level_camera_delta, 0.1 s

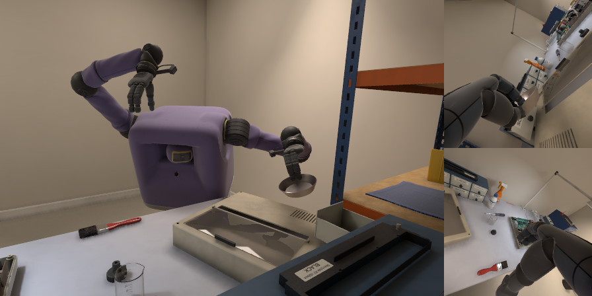R -246 22 781, 0 100 0, -21 0 -98, 83, tips 17 -11 104, 26 92 107, 7 92 107. L 221 210 693, 13 80 -59, 37 51 78, 0, tips 17 -35 104, 26 -47 106, 7 -47 106. Camera 390, 0 18 98, 100 -2 0

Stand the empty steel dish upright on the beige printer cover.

L497512514499514512500t507462474i500529478m500521486
